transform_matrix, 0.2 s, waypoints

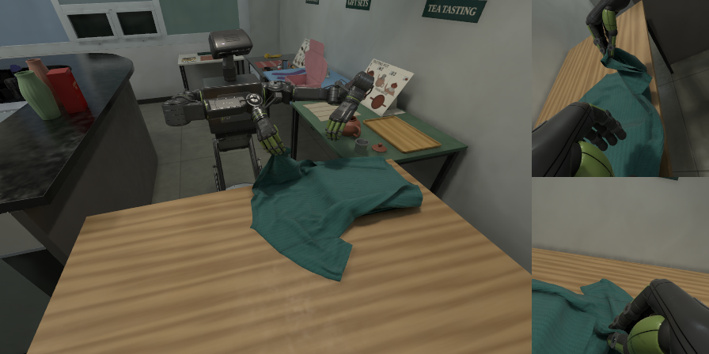R 492 122 996, 36 43 -83, 93 -26 27, 0, tips 15 39 125, 20 51 126, 4 50 126, -12 47 122, -28 48 109. L 437 372 993, 0 0 -100, -41 91 0, 46, tips 15 -16 124, 21 -77 125, 4 -77 125, -12 -77 122, -28 -79 109. Base. Camera 1237 -122 1488, -76 18 -63, 25 97 -3
right matrix: 0.094 0.928 0.361 0.492 0.865 -0.255 0.432 0.122 0.493 0.271 -0.827 0.996; gripper: 0.000; thumb: 0.015 0.039 0.125; index: 0.020 0.051 0.126; middle: 0.004 0.050 0.126; ring: -0.012 0.047 0.122; little: -0.028 0.048 0.109
left matrix: -0.913 -0.407 0.004 0.437 -0.407 0.913 0.003 0.372 -0.005 0.001 -1.000 0.993; gripper: 0.046; thumb: 0.015 -0.016 0.124; index: 0.021 -0.077 0.125; middle: 0.004 -0.077 0.125; ring: -0.012 -0.077 0.122; little: -0.028 -0.079 0.109
base: 0.000 0.000 0.000

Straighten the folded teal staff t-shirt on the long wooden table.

right matrix: 0.158 0.910 0.384 0.512 0.845 -0.325 0.424 0.123 0.511 0.257 -0.820 0.994; thumb: 0.017 0.060 0.117; index: 0.020 0.038 0.121; middle: 0.004 0.044 0.123; ring: -0.012 0.048 0.122; little: -0.027 0.049 0.109
left matrix: -0.913 -0.408 0.005 0.437 -0.408 0.913 0.003 0.372 -0.005 0.001 -1.000 0.993; thumb: 0.015 -0.017 0.124
